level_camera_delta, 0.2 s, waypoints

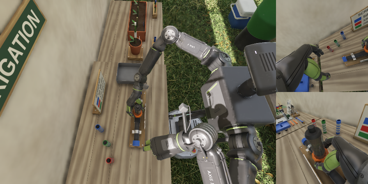R 5 883 281, 35 71 -62, -86 -1 -50, 51, tips 17 14 124, 24 79 125, 7 80 124, -10 43 56, -22 41 51. L 87 619 60, -1 100 -1, 98 1 18, 68, tips 15 -6 125, 24 -88 126, 7 -88 125, -10 -40 66, -22 -39 59. Base. Camera 983, 1 90 44, 100 -1 0

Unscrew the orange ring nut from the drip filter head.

R497500497501464500485t503544486i498481497m499482496r500500500l501499501 L499500499500500500501t500500500i500500500m500500500r500500500l500500500 B500500500
